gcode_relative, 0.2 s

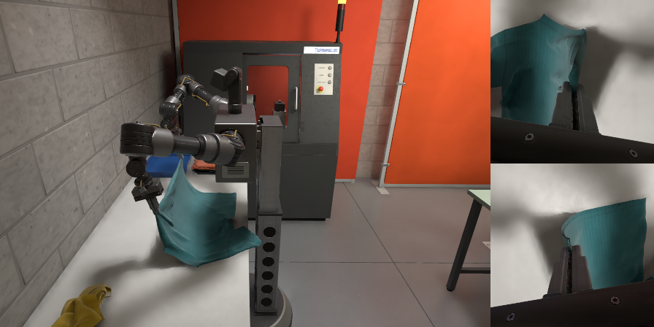R 368 -296 231, -27 0 -96, -96 0 27, 2. L 369 297 231, -28 0 -96, 96 0 -28, 4. Base. Camera 27 1465 934, -1 -92 -39, -100 1 1

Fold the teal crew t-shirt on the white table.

T1 G91 G1 X0.0 Y0.0 Z0.0 A0.0 B0.0 C0.0 S0.0
T2 G91 G1 X0.0 Y0.0 Z0.0 A0.0 B0.0 C0.0 S5.5
M100 (base) 7.5 0.0 0.1
